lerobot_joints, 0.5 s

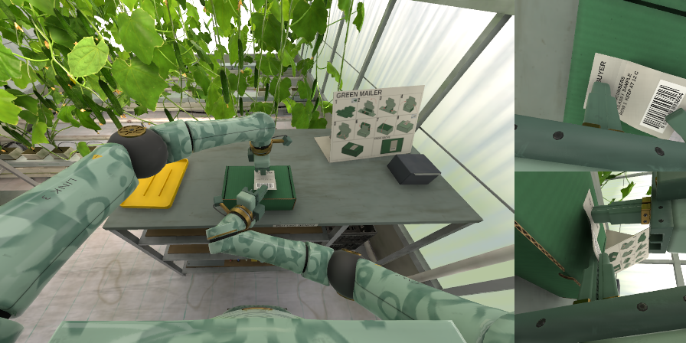R joints 34 -3 -76 85 3 -139 45, 461 -22 106, 84 -50 -22, 26 0 97, 0. L joints 86 0 -99 56 110 -84 -8, 553 -23 93, 8 -7 -99, -100 0 -8, 0. Torso joints 380. Base. Head 0 49. Camera 129 0 574, 66 0 -75, 0 -100 0
{"right_j1.pos": 34.3, "right_j2.pos": -2.9, "right_j3.pos": -76.3, "right_j4.pos": 85.4, "right_j5.pos": 2.9, "right_j6.pos": -138.8, "right_j7.pos": 44.6, "right_grip.pos": 0, "left_j1.pos": 85.7, "left_j2.pos": -0.2, "left_j3.pos": -99.1, "left_j4.pos": 55.8, "left_j5.pos": 109.9, "left_j6.pos": -84.4, "left_j7.pos": -8.1, "left_grip.pos": 0, "t1.pos": 380.1, "forward.pos": 0.0, "left.pos": 0.0, "turn_left.pos": 0.0, "pan.pos": -0.1, "tilt.pos": 48.6}

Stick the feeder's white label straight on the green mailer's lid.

{"right_j1.pos": 33.4, "right_j2.pos": -2.8, "right_j3.pos": -76.1, "right_j4.pos": 86.6, "right_j5.pos": 2.4, "right_j6.pos": -139.9, "right_j7.pos": 44.5, "right_grip.pos": 11, "left_j1.pos": 85.3, "left_j2.pos": -0.2, "left_j3.pos": -99.2, "left_j4.pos": 55.5, "left_j5.pos": 109.5, "left_j6.pos": -84.0, "left_j7.pos": -8.4, "left_grip.pos": 0, "t1.pos": 379.6, "forward.pos": 0.0, "left.pos": 0.0, "turn_left.pos": 0.0, "pan.pos": 0.0, "tilt.pos": 48.6}
